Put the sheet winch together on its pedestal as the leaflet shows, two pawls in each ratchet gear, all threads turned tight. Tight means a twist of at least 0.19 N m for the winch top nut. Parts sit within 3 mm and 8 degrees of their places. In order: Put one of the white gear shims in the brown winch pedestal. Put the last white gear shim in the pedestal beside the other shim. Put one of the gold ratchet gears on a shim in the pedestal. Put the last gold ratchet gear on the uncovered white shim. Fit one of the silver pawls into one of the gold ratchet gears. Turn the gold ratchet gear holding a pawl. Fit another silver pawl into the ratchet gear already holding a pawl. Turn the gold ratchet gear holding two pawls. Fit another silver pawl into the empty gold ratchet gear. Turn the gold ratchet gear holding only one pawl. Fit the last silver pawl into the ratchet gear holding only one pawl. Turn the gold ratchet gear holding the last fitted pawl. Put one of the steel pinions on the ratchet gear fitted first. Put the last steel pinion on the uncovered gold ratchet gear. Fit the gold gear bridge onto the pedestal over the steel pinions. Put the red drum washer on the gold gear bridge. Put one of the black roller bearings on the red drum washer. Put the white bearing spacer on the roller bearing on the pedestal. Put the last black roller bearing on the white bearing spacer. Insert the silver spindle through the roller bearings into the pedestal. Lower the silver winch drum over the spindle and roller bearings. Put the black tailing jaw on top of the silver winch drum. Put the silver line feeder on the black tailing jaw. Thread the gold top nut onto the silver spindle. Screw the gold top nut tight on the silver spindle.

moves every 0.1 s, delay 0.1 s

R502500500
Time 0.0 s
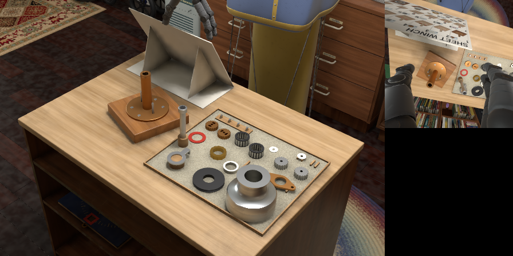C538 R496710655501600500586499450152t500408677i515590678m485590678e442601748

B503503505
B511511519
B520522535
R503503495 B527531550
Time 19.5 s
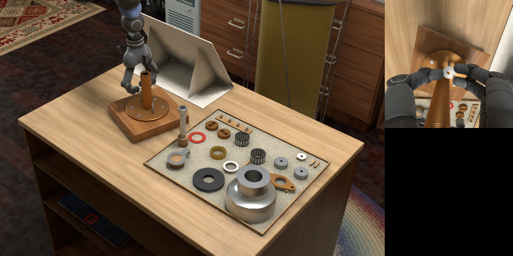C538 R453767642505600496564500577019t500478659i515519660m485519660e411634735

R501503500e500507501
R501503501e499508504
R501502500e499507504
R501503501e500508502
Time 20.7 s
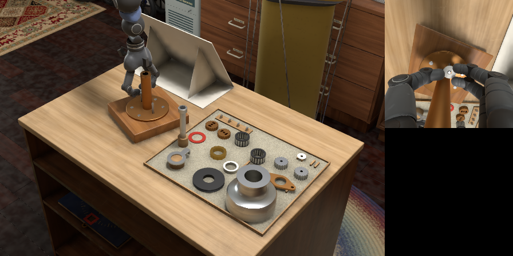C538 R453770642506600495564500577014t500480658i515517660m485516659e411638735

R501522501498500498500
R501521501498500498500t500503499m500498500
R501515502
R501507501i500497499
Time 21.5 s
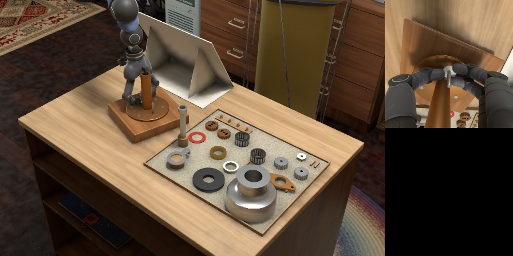C538 R453780642509599493564500577013t500480659i515516659m485515660e411642735

Rt500497500i500505500m500506500
Rt500494500i500508501m500510501
Rt500494500i500509501
Rt500495501i500508501m500505500
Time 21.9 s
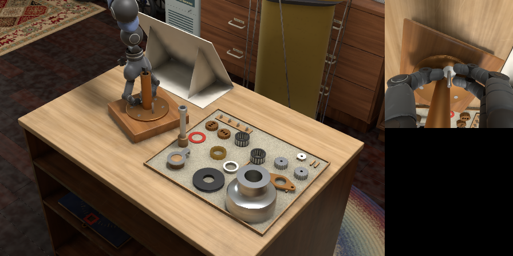C538 R453780642509599493564500577022t500476659i515520659m485522660e411642736

Rt500498500i500506501
Ri500505501
hold
R501498501i500503502
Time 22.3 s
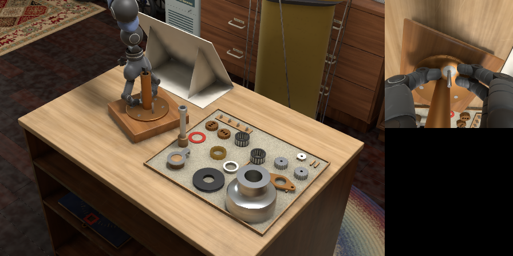C538 R453779642509599493564500577029t500473659i515526659m485525660e411642735

R501494501
R501485501i500500501
R501474501i500498499e498491510
R502463501i500497499e497487513
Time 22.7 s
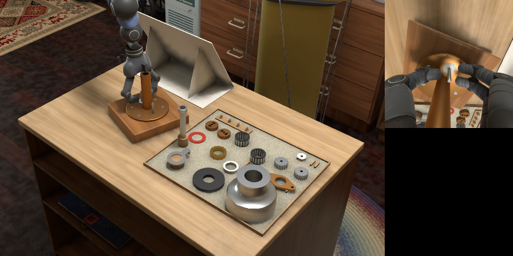C538 R453773642509599493564500577030t500473659i515527661m485525660e411640738

R502455499e497487514
R502449499e498488514
R502446500501501500500e499487512
R504446498e500488507
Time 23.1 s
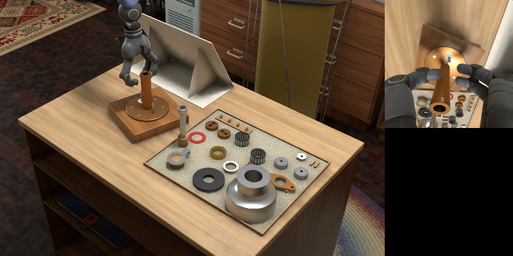C538 R454752642509599492565501576029t500473659i515525660m485525660e410634745

R509448496501502500500e500487502
R520457491501506500500e502487489
R531469486502510501500e503486475
R541486481502513501500e506489462
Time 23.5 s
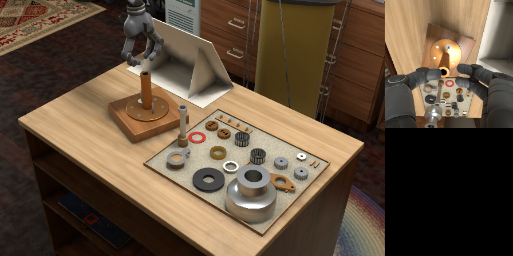C538 R461734638508599492571500571029t500473659i515525660m485525660e411629740

R548498478501515501500e509490454
R551508478501516501500
R550514478501516501500
R550516478501516500500
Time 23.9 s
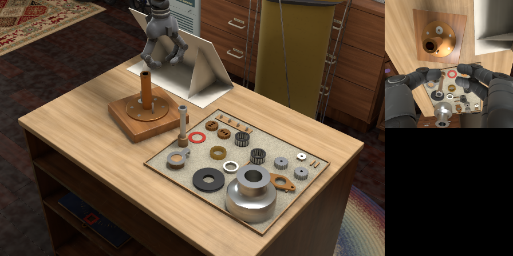C538 R481736628504600493585500552029t500473659i515525660m485525660e416626718

R550516478500516500500e518500448
R550516478500516500500e522500446
R549515478500516500500e524503448
R550516478500516500500e526507449
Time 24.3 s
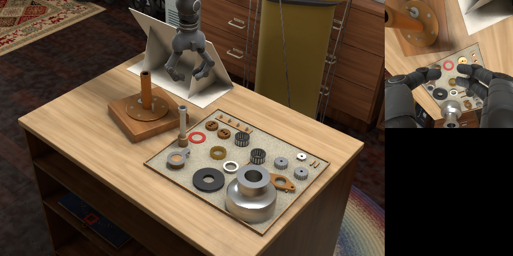C538 R502743618502600493595500530029t500473659i515525660m485525660e426626693

R550516479500516500500e530509449
R550516479501516500500e532509450
R549516478501516500500e534511452
R549516478500516500500e535513455
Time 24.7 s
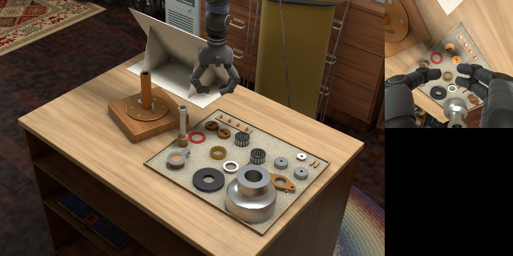C538 R523750609500600495600500506029t500473659i515525660m485525660e440630670

R550516478500516499500e536512458
R550516479500516499500
R549516478500516500500
R549517478500516500500e544506462
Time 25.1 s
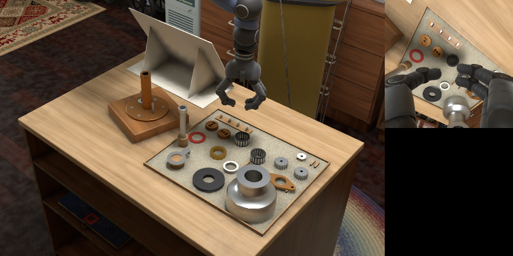C538 R544757599499600497598500481029t500473659i515525660m485525660e457636652

R550516478500516500500
R550515478500516499500
R549516479500516499500e545508470
R548516478500516499500e547506472
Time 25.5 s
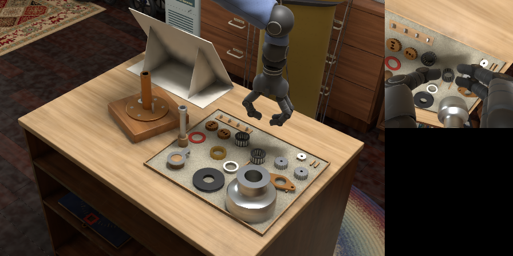C538 R565764589499600499591500458029t500473659i515525660m485525660e478639637

R549516478500515500500
R547518480500515499500
R543521481500514499500
R532526486499511499500
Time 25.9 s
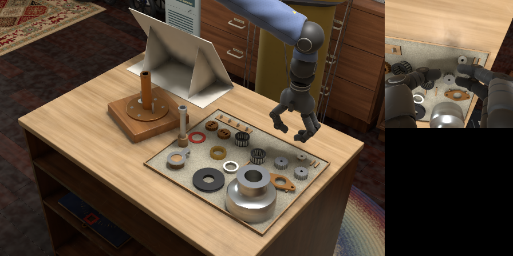C538 R585772579500600501579501439029t500473659i515525660m485525660e497647627

R522530492499507500500
R510526497e515516496
R503518499
R501508501
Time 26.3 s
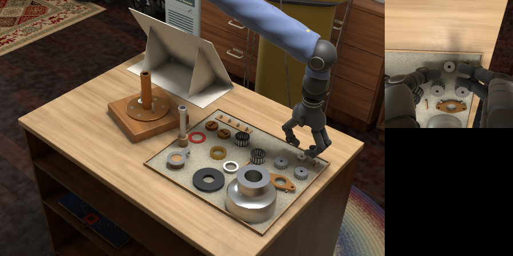C538 R590782577500600500575501434029t500473659i515525660m485525660e505655625

hold
hold
hold
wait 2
R501501501
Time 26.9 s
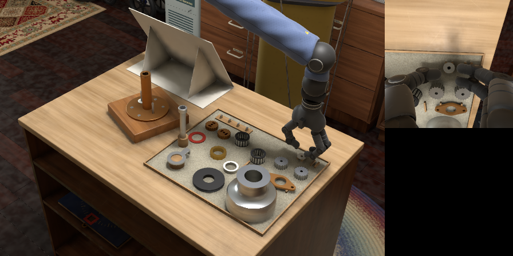C538 R590783577500600500575500434029t500473659i515525660m485525660e504655625

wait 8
R500505501
R500509501
R501513500
R501513500
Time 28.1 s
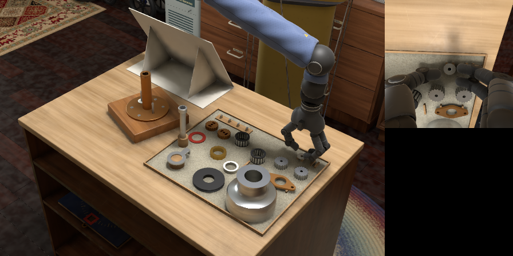C538 R590786577500600500575500434029t500473659i515525660m485525660e505657626

R501510501
R501505501
R501502501
hold
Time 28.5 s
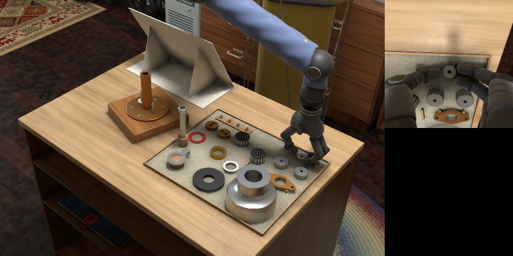C538 R590789577500600500575500434029t500473659i515525660m485525660e505659626

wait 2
Rt500505500i500495500m500495500
hold
Ri500495500m500495500
Rt500503500i500495500m500495500
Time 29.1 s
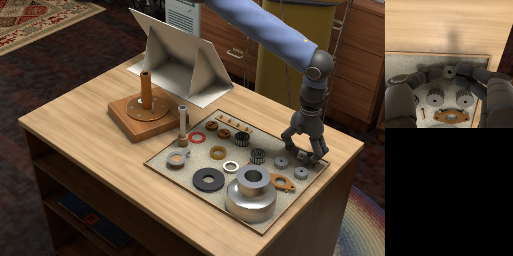C538 R590789577500600500575500434020t500478659i515521660m485520660e505659626

Rt500503500i500495500m500495500
Rt500499500i500499500m500499500
Rt500501498i500499499m500499499
Ri500499498
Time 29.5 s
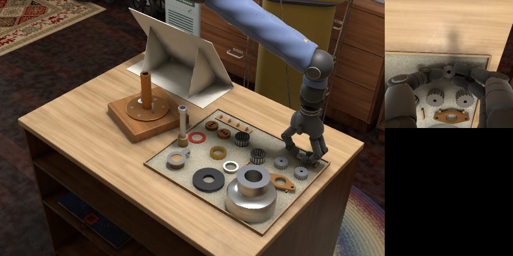C538 R590789577500600500575500434018t500478659i515518660m485518660e505659626

Rt500504498i500497499m500497499
hold
hold
R501499500t500503499
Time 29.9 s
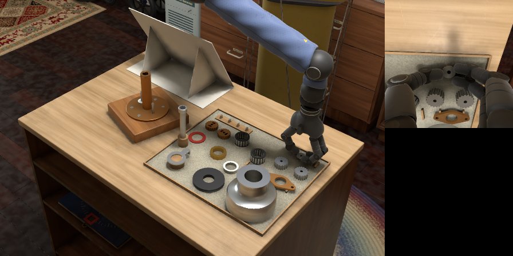C538 R590789577500600500575500434018t500478659i515518660m485518660e505659626

R500497501500501500500
R495493505500503500500
R488490510500505500500
R477488518500509500500e473492509
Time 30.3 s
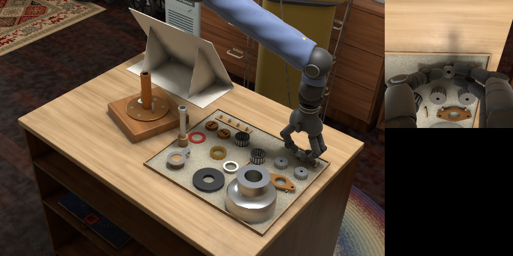C538 R587786579500600500572500431018t500478659i515518660m485518660e501658627

R467487524499513501500e463491514
R461486527499515501500e456492519
R458487528500516501500e455494522
R457487527500517501500e455493524
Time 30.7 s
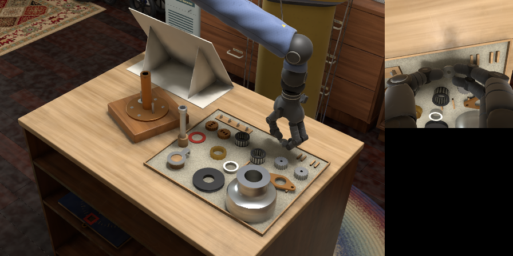C538 R571780590499600498556499417018t500478659i515518660m485518660e483654635

R457487527501517501500e457493525
R456487526501517501500e459491526
R455487524500517501500e463475524
R455487523500517501500e466473524
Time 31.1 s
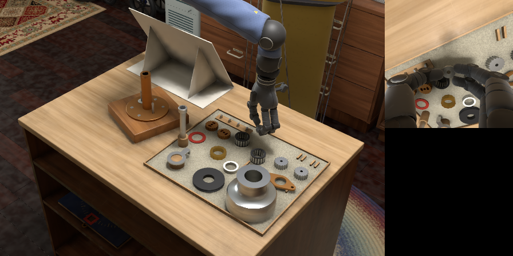C538 R552774601498600498533499406018t500478659i515518660m485518660e465648646

R455487522501517501500e465482528
R454488521501517501500e464490532
R452487519501517501500e463491535
R452487518501517501500e465491536
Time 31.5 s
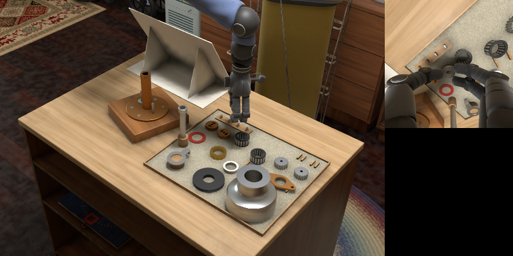C538 R531768609497600499508499400018t500478659i515518660m485518660e449642660

R452486518501517501500e468492536
R453485515500517502500
R452489515500517502500
R451490513501517501500e473492539
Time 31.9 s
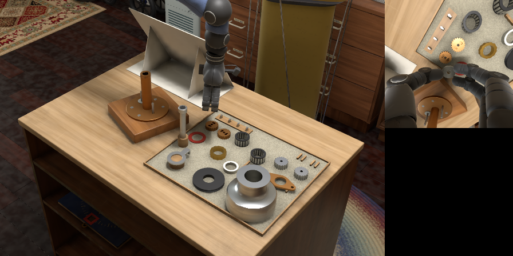C538 R510763616495600500482499402018t500478659i515518660m485518660e435639677

R450491512501517501500e475491538
R450496511501517502500e477496536
R450501510501517502500e480500534
R450505510501517501500e482502534
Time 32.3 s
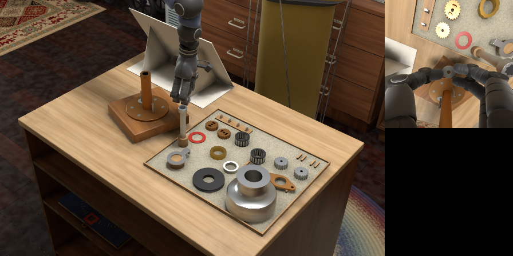C538 R488761621495600503458500409018t500478659i515518660m485518660e425637693

R450506508500517501500e484503533
R455508506500515502500e488505525
R463510505500512502500e492504518
R476509503500508501500
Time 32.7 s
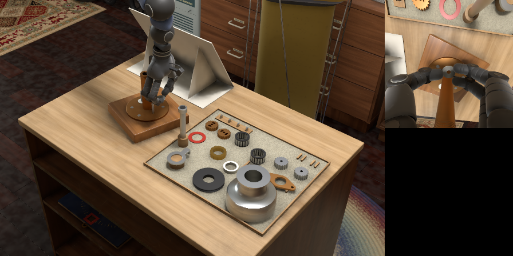C538 R468764624495600504439500421018t500478659i515518660m485518660e420639704

R489507502500504501500
R497504500
hold
hold
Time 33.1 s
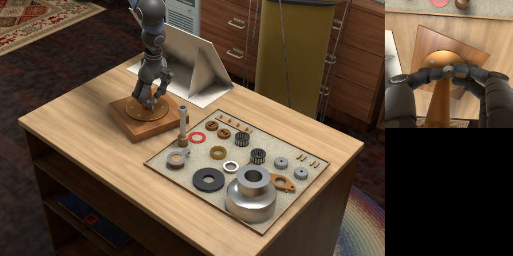C538 R465766624495600505436500423018t500478659i515518660m485518660e420639705

hold
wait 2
R502499500
hold
hold
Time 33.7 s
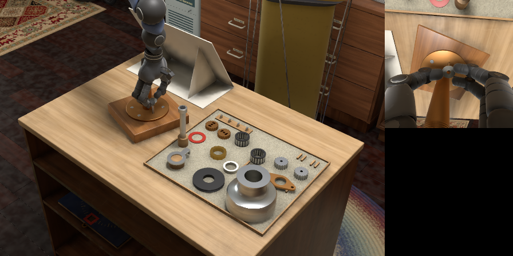C538 R465766624494600505436500423018t500478659i515518660m485518660e420639705

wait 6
R501502501
R501504502
R500505502
R500504501
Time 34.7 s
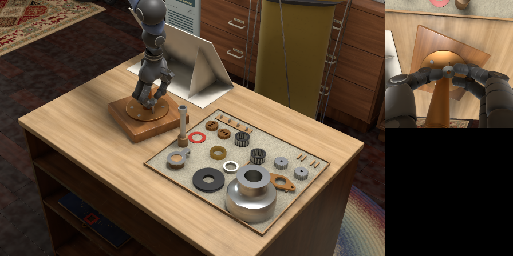C538 R465767624494600505436500423018t500478659i515518660m485518660e420640705

R501503501
R501503501
R501503501
hold
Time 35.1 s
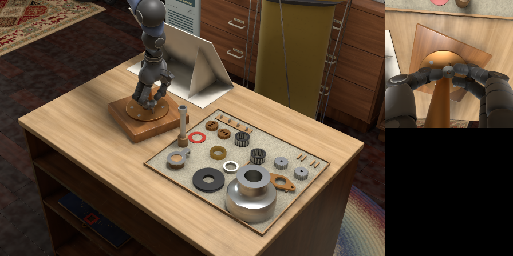C538 R465769624494600505436500423018t500478659i515518660m485518660e420641705

R501502501
hold
R501501501
hold
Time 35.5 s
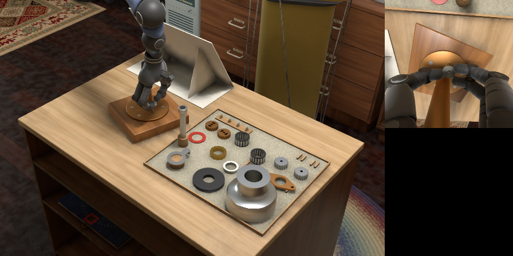C538 R465770624494600505436500423018t500478659i515518660m485518660e420641705

hold
R502508501500500501500
R502516500501500502500
R501522500502500502500
R501522501502500502500e506507487
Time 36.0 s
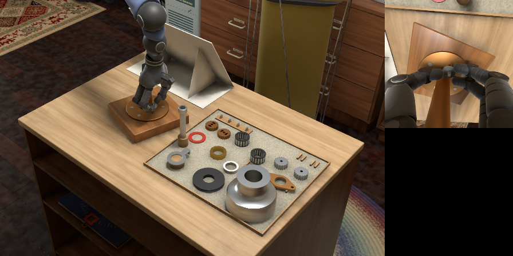C538 R465774624493600506436500423018t500478659i515518660m485518660e421644701

R501515501
R502507501
hold
hold
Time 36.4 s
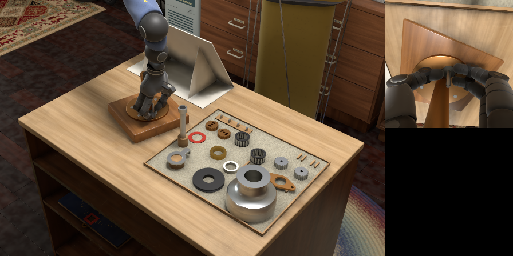C538 R465779624492599507436500423017t500478659i515518660m485518660e422645699

hold
Rt500502499i500498499m500498499
Rt500501500i500500501m500500501
Rt500498500i500502500m500502500
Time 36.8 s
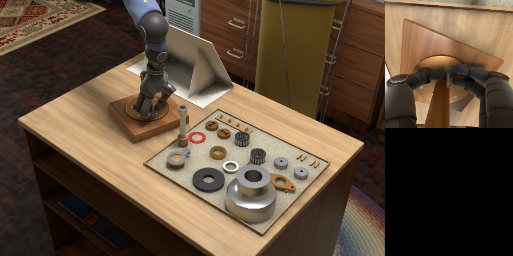C538 R465779624492599507436500423018t500478659i515518660m485517660e422645699

Rt500497500i500503500m500503500
Rt500495500i500505501m500505500
Rt500491502i500510501m500509500
Rt500485502i500516501m500514500
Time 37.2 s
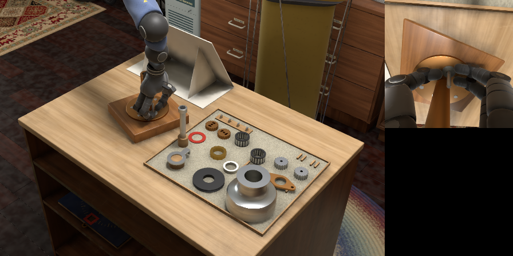C538 R465780624492599507436500423027t500473659i515521659m485523661e422645699

Rt500485501i500518500
Rt500487501i500515501
Ri500510501
R501500501
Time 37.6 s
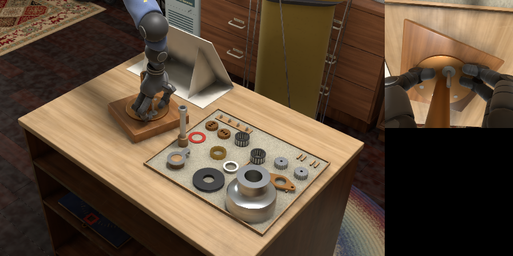C538 R465779624492599507436500423055t500459659i515538659m485534661e422645699

R501498501t500503501i500498501m500499499
R501490501t500508500i500493500m500497499
R501479501t500510499i500491499m500496499
R504472500500496500500t500504498i500496500m500501500
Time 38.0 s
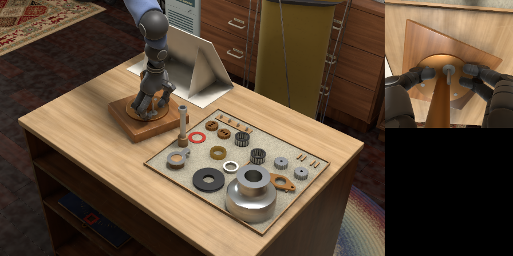C538 R465775624492599507436500423046t500465660i515534660m485532660e422643700

R508469499500490500500
R514473499500482500500
R519481498500474500500
R524488498501469500500e503489492
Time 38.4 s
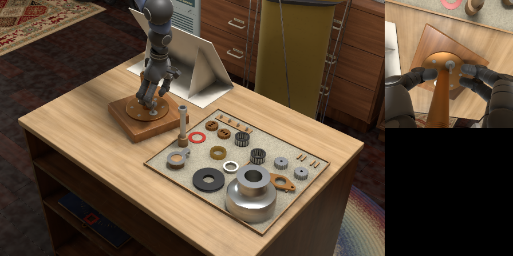C538 R470764623490599504458499409046t500465658i515533660m485534660e421639701

R525491498501466499500e504488491
R525491497500466499500
R524492498500466499500
R525494499501466499500
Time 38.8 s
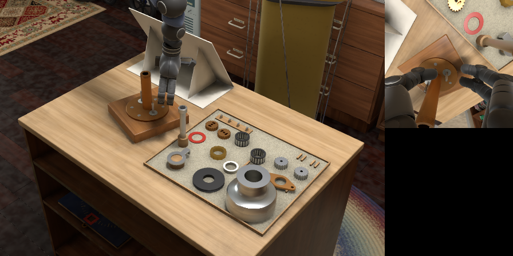C538 R480760622490600499508500400046t500465658i515533660m485534660e423635697

R525496498500466499500e503495494
R525500498500466499500e505496491
R525506498501466499500e505500490
R525511498501466499500e505504490
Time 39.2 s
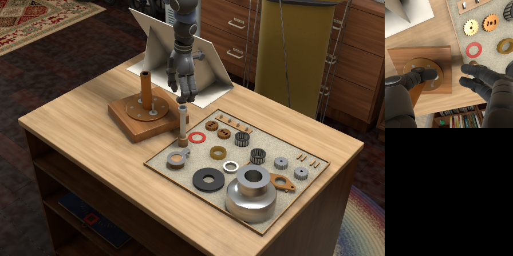C538 R490760621493600495556500417046t500465658i515533660m485534660e425634693

R524514498501466499500e505505490
R524514498501466499500
R524515498501466499500
R525515498500466499500
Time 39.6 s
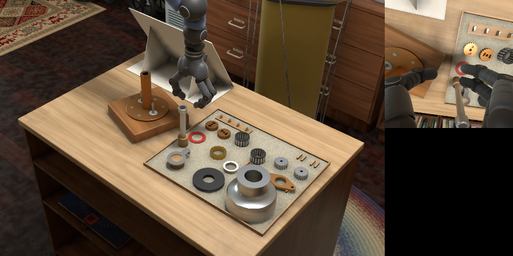C538 R501766619496600494589501455046t500465658i515533660m485534660e429636686

R525515498500465499500e508505486
R525515498501465499500e510501484
R524515498501466499500e510503484
R523516498500469500500e510506484
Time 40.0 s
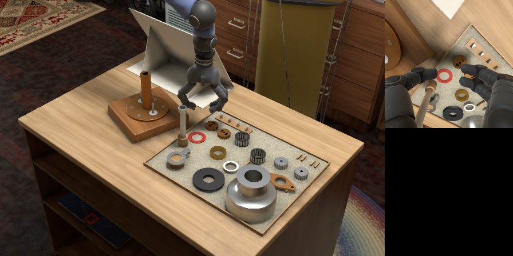C538 R511773618500600495600500506046t500465658i515533660m485534660e434638679

R519519499500474500500e509508486
R514519500500481500500
R508516500500490499500
R503510501500496500500
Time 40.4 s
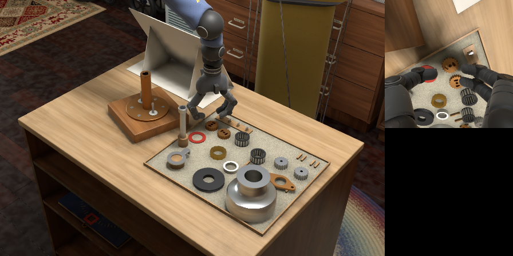C538 R517781618502600495594500534046t500465658i515533660m485534660e437642673

R501504501500499500500
hold
hold
hold
hold
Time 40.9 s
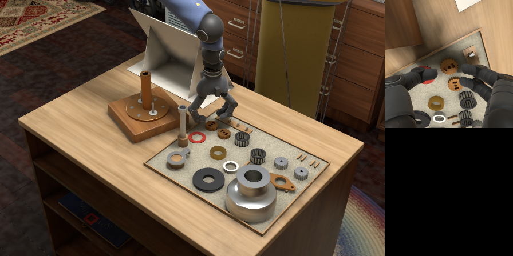C538 R517782618502600495594500535046t500465658i515533660m485534660e438642673

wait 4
R501506501
R501513500
R501518500
R500519500
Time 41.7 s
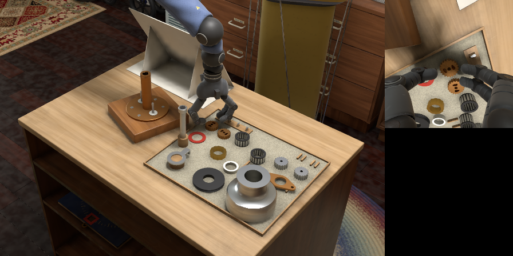C538 R517786617502600495594500535046t500465658i515533660m485534660e438645672

R500514501
R501508501
R501504501
hold
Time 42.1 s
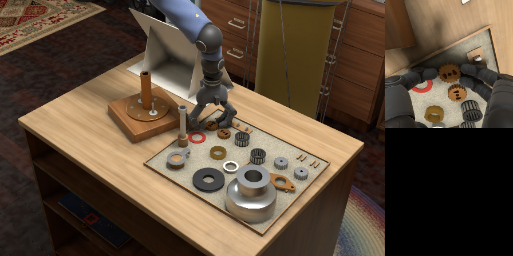C538 R517790617502600495594500535046t500465658i515533660m485534660e439648672

hold
Rt500502500i500496500m500496500
R501501501t500510500i500488500m500488500
hold
Rt500501500i500501500m500501500
